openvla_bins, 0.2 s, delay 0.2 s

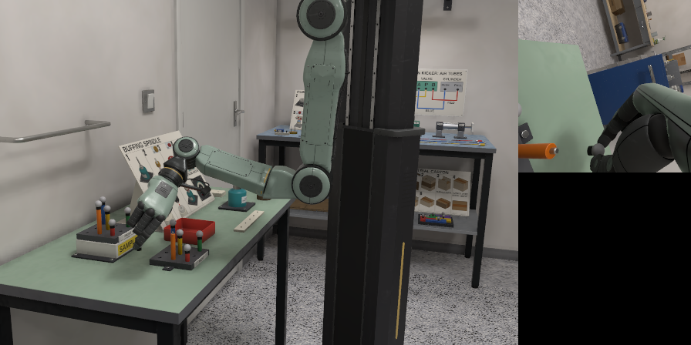R -299 171 1294, -55 83 14, 2 18 -98, 4, tips 19 40 148, 21 72 150, 8 53 78, -13 51 69. Base. Camera 523, 2 -98 -21

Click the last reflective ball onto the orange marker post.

151 109 141 125 118 124 0 128 128 128 128 128 128 128 128 128 128 128 128 128 128 128
